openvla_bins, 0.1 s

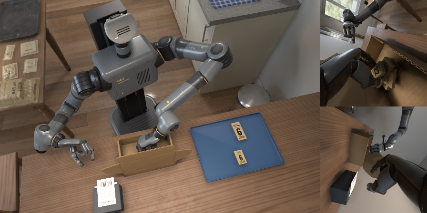R -325 240 1017, 49 87 -9, 87 -49 7, 20, tips 17 22 124, 26 71 125, 6 44 75, -13 40 67. L -65 220 1100, -1 83 56, 100 -4 7, 24, tips 16 -19 123, 26 -73 125, 6 -45 64, -14 -42 57. Base. Camera 1147, -3 -47 -88

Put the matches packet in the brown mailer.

128 128 128 128 128 128 51 128 128 128 128 128 128 128 128 128 128 128 128 128 124 121 128 128 128 73 128 130 128 128 127 129 128 128 128 128 128 128 128 128 128
